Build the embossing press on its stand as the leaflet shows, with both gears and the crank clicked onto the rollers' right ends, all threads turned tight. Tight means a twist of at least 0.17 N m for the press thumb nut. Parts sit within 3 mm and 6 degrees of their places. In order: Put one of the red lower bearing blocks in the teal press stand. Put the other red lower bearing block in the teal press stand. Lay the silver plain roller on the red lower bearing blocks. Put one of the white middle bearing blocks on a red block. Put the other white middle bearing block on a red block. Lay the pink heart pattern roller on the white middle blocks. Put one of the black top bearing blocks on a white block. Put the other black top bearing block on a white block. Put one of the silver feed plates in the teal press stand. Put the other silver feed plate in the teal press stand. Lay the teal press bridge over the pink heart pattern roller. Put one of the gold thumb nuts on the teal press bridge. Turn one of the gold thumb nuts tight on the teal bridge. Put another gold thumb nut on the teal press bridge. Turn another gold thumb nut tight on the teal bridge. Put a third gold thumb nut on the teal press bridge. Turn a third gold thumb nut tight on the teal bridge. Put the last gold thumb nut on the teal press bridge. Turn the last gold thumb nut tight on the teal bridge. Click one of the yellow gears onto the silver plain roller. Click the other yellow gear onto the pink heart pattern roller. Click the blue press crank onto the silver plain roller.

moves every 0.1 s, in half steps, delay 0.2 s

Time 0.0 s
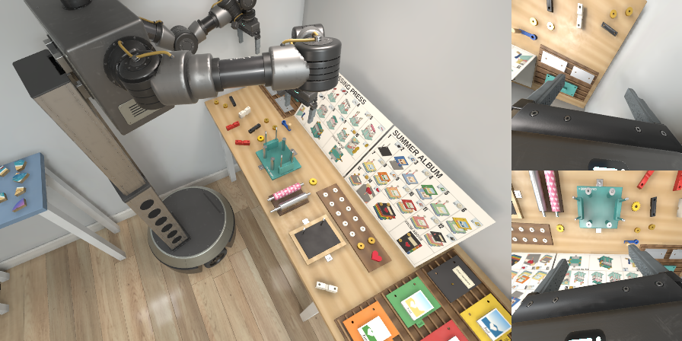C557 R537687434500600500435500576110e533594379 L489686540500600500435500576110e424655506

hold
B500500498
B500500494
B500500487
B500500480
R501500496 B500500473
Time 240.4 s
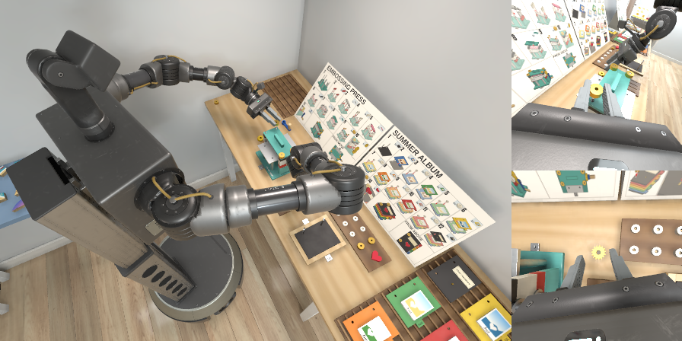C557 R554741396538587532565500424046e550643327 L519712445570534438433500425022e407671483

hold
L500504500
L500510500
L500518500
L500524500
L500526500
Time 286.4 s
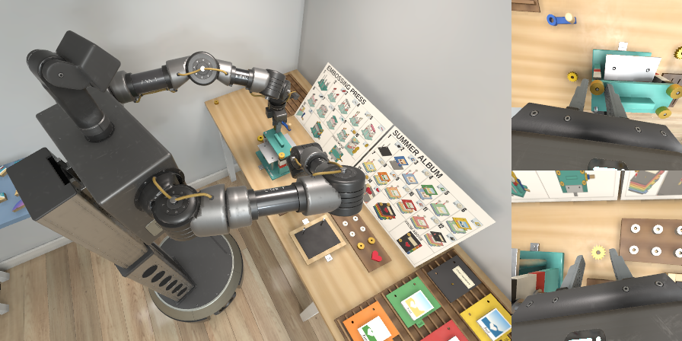C557 R554741396538587532565500424046e550644327 L518722447500600500546500411031e456634433

L499500498500382500500e501500502
L500500500500382500500e501498502
L498500501500380500500e497500500
L500498500500382500500e499498498
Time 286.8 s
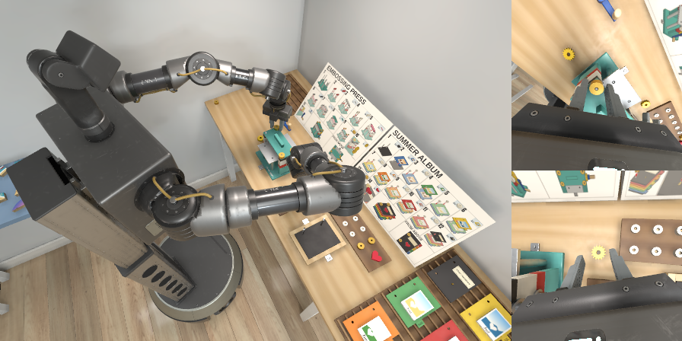C557 R554741396538587532565500424046e550644327 L518722447500600500599500485031e456635433

L500500500500390500483e500498500
L500500500500428500500
L497500500500478500500
L499500498500542500500
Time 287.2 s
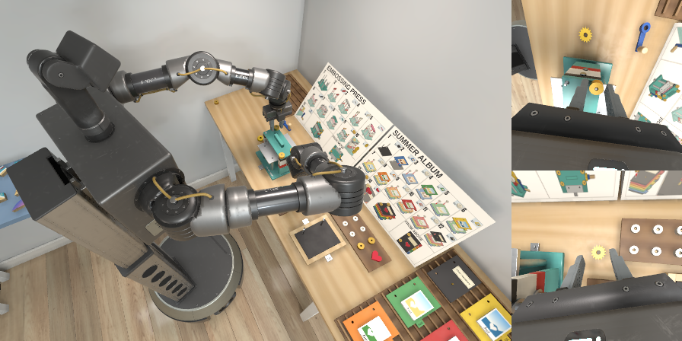C557 R554741396538587532565500424046e550644327 L518722447500600500586500551031e456635433

L500498500500592500500e500490503
L500498500500616500500e500496500
L500500500500620500500e501498502
L498500501500620500500e501504502
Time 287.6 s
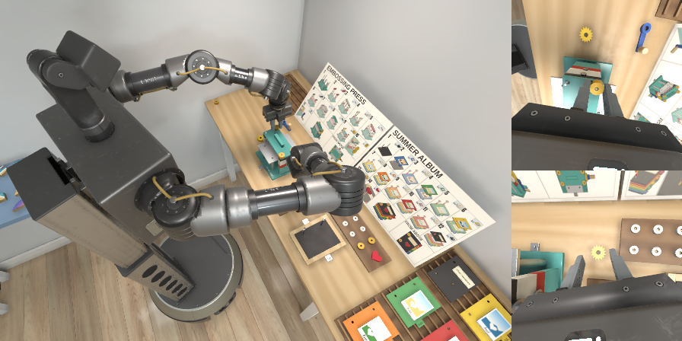C557 R554741396538587532565500424046e550644327 L518722447500600500599500516023e456633434

L500500500500620500500e502504499
L500500500500620500500e500498500
L500500500500622500500e500496500
L498500501500620500500e500498503
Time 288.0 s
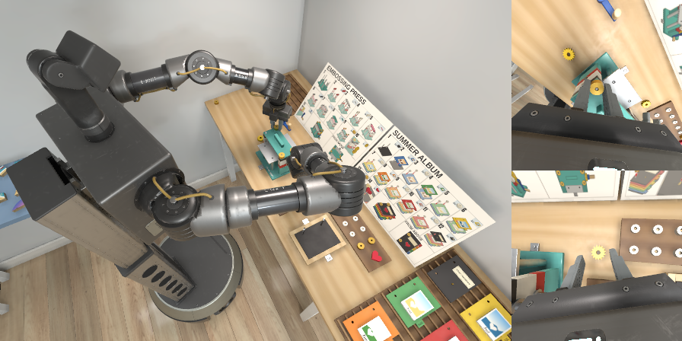C557 R555741396538587532565500424046e550644327 L518722447500600500577500436023e456633434

L498500501500620500500e498498501
L500498500500620500500e500498500
L500498500500622500500e502504499
L500500500500620500500e503504500
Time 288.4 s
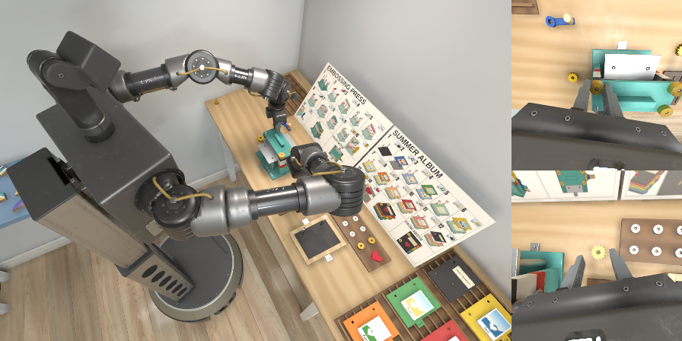C557 R554741396538587532565500424046e550644327 L518722447500600500502500400023e456633434

L500500500500614500500e501498502
L498500501500574500500
L500498500500530500500
hold
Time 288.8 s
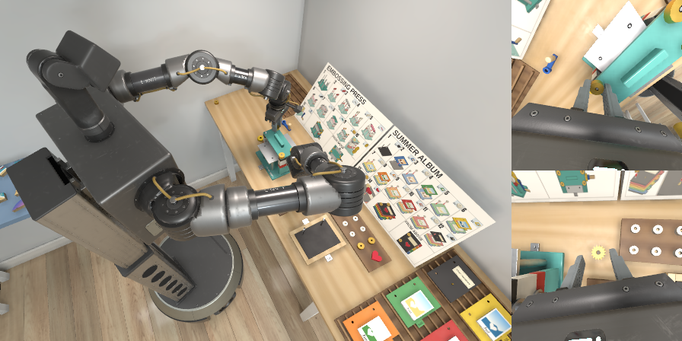C557 R555741396538587532565500424046e550644327 L518722447500600500430500429023e456633434

hold
L500500500
L500500500500512500500e502506499
L500500500500536500500e503506500
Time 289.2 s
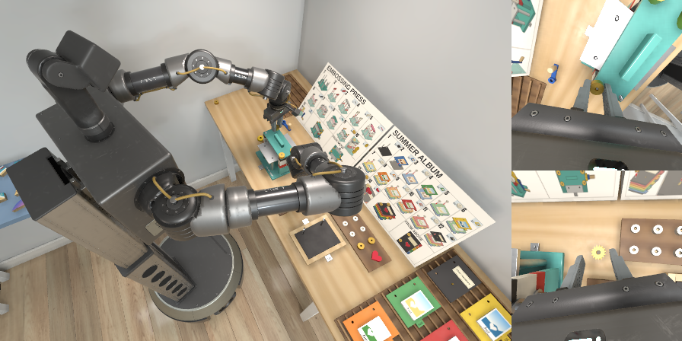C557 R554741396538587532565500424046e550644327 L518722447500600500426500433023e456632434

L500500500500542500500
L498500501
L498500501500506500500
hold
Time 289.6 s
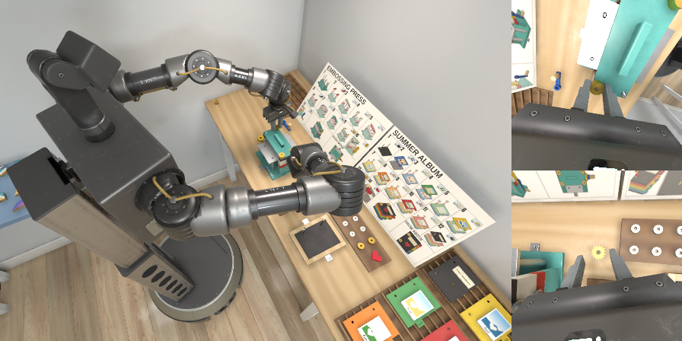C557 R554741396538587532565500424046e550644327 L518722447500600500413500451023e456633434

hold
L500498500500524500500e502504499
L500498500500544500500
L500500500500538500500
hold
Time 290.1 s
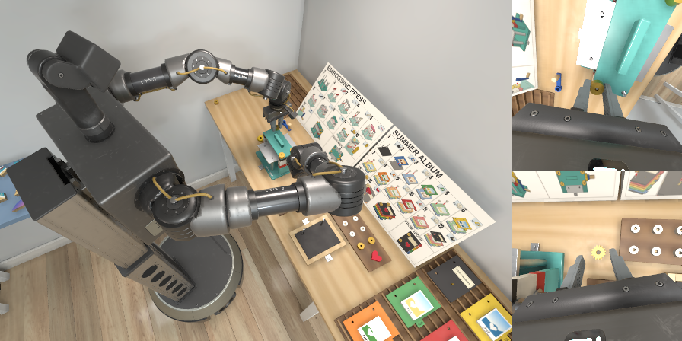C557 R555741396538587532565500424046e550644327 L518722447500600500408500461023e456633434

hold
hold
L500498500500500500510
L500498500500492500508
L500500500500452500500
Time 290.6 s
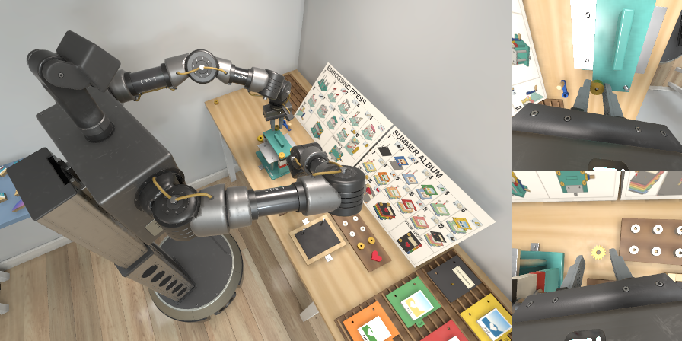C557 R554741396538587532565500424046e550644327 L518722447500600500404500471023e456632434

L500500500500408500500
L500500500500382500500e503510498
L500500500500378500500e500496503
L498500501500376500500e499494506
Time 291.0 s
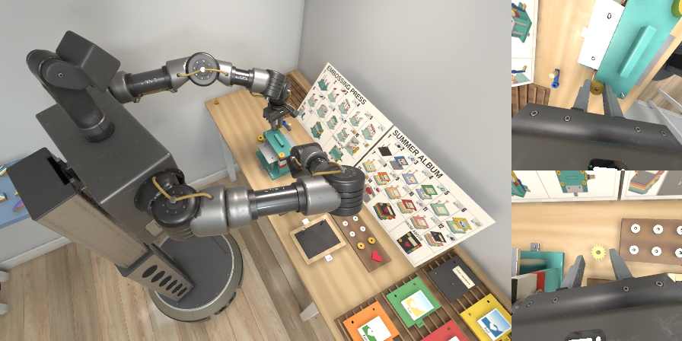C557 R555741396538587532565500424046e550644327 L518722447500600500441500419031e456635433

L497500500500378500500e500500503
L498500501500376500500e500500503
L500500500502378499500e501502502
L500498500502378499500e501502502
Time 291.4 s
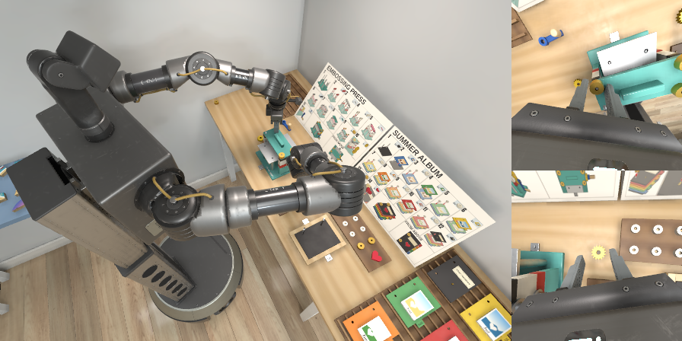C557 R554741396538587532565500424046e550644327 L518722447500600500523500403031e456635433

L499500498500378500500e500500500
L500500500500376500500e502498499
L500500500500378500500e498498497
L500498500500378500500e500500497
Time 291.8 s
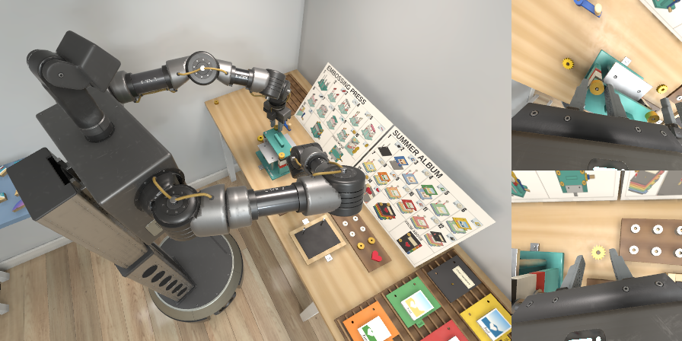C557 R554741396538587532565500424046e550644327 L518722447500600500589500455031e456635433

L500500500500378500500e502500499
L500500500500378500500e502500499
L498500501500384500483e500500500
L498498501500426500500
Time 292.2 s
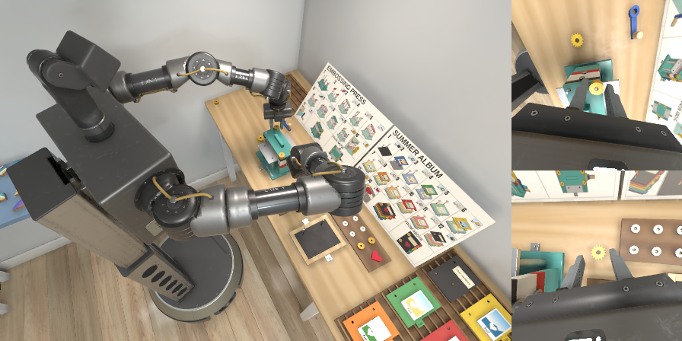C557 R554741396538587532565500424046e550644327 L518722447500600500596500529031e456635433

L500500500500478500500
L500500500500542500500
L500500500500590500500e499488506
L498500501500616500500e496490505
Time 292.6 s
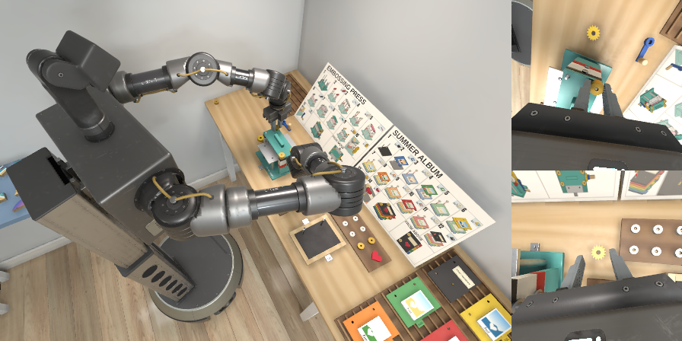C557 R554741396538587532565500424046e550644327 L518722447500600500592500540022e456634433

L500500500500620500500e500496503
L499500498500622500500e498498501
L499500498500620500500e500504500
L500500500500620500500e500502500
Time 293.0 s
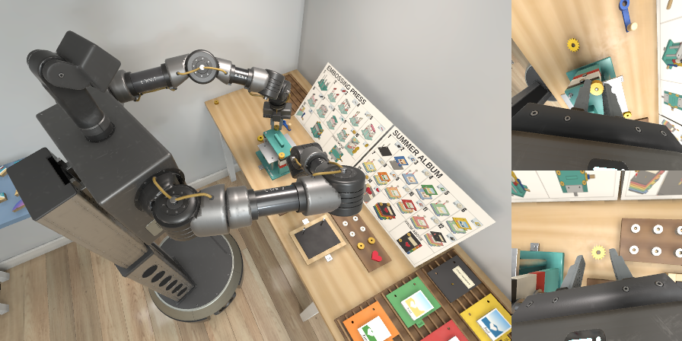C557 R554741396538587532565500424046e550644327 L518722447500600500590500457022e456633434

L500500500500620500500e500502500
L500500500500620500500e501500502
L500500500500620500500e501500502
L498500501500622500500e498500501
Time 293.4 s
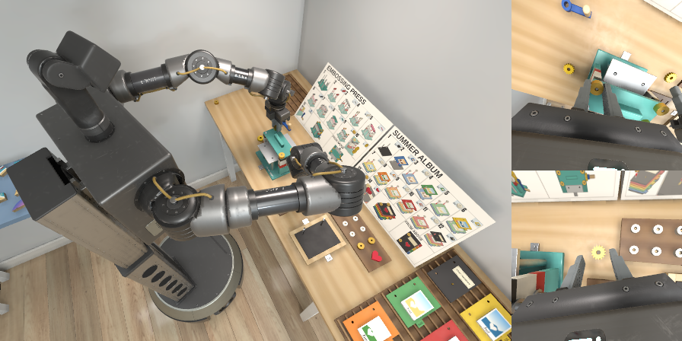C557 R554741396538587532565500424046e550644327 L518722447500600500537500407022e456633434

L497500500500622500500e498502501
L498500501500622500500e500502500
L498500501500614500500
L498500501500574500500e499498498
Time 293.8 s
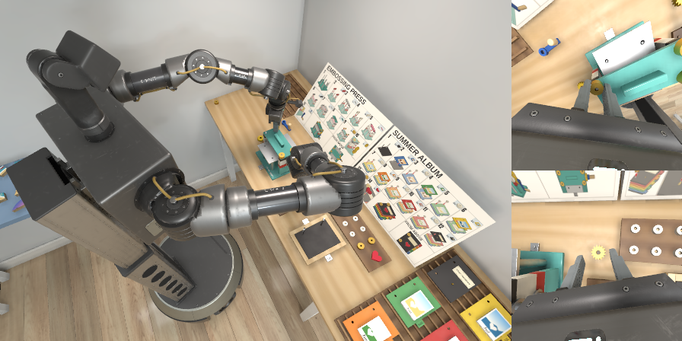C557 R555741396538587532565500424046e550643327 L518722447500600500454500411022e456633434

L498500501500530500500
hold
hold
hold
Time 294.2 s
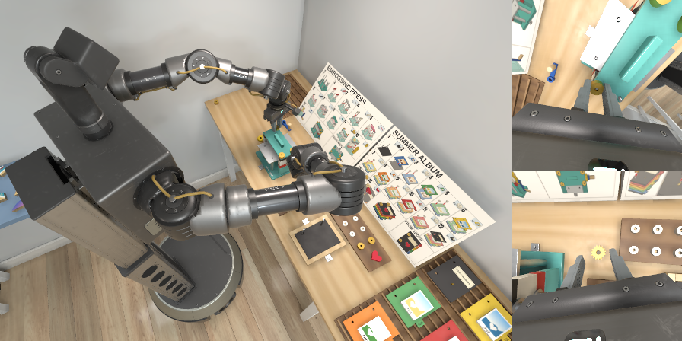C557 R555741396538587532565500424046e550643327 L518722447500600500428500431022e456633434

L498500501500538500500
L498500501500572500500e500498500
L498500501500560500500
hold
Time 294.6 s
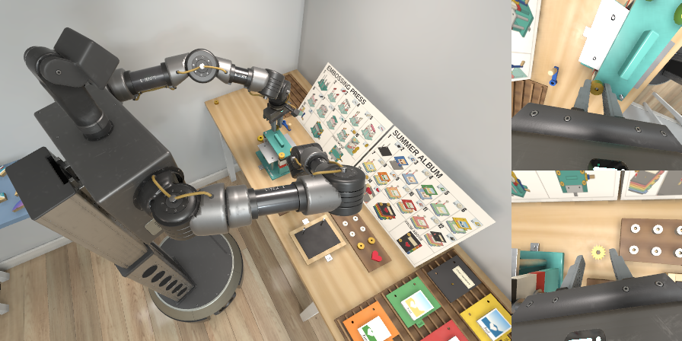C557 R555741396538587532565500424046e550643327 L518722446500600500413500450022e455632434

hold
hold
L500496500
L500492500
L500488500
